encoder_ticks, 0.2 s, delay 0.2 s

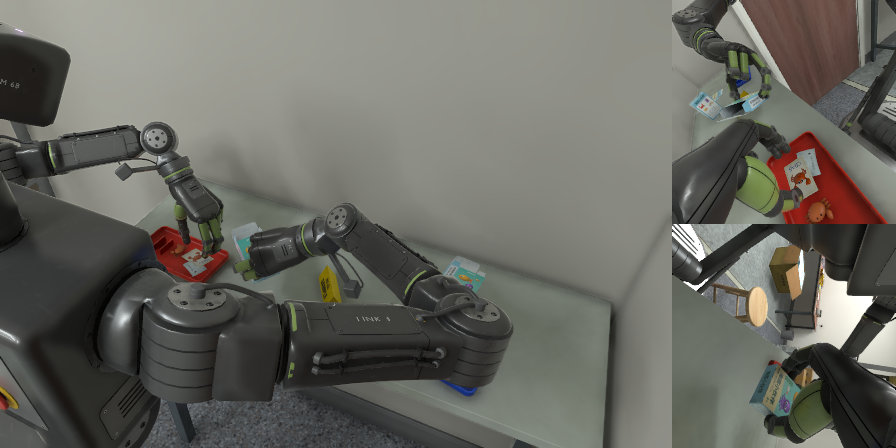R joints 67 55 -85 111 127 -48 -132, 389 -68 77, 42 62 -67, -83 56 0, 51, tips 15 13 124, 24 80 125, 6 80 125, -10 43 56, -22 42 51. L joints 61 40 -69 96 103 -75 -51, 405 96 44, -15 1 -99, 19 98 -2, 47, tips 15 -16 125, 24 -78 125, 6 -78 125, -10 -40 66, -22 -39 60. Torso joints 382. Base. Camera -195 -481 773, 70 31 -65, 42 -91 1
2813,2677,1084,3311,3488,1500,551,51,15,13,124,24,80,125,6,80,125,-10,43,56,-22,42,51,2743,2504,1264,3136,3221,1196,1468,47,15,-16,125,24,-78,125,6,-78,125,-10,-40,66,-22,-39,60,382,0,0,2048

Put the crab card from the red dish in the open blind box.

2812,2677,1084,3310,3489,1499,550,36,16,32,121,23,70,124,6,70,123,-10,43,56,-22,42,51,2736,2501,1263,3119,3218,1198,1452,47,15,-15,124,24,-78,125,6,-78,125,-10,-40,66,-21,-38,60,382,0,0,2048
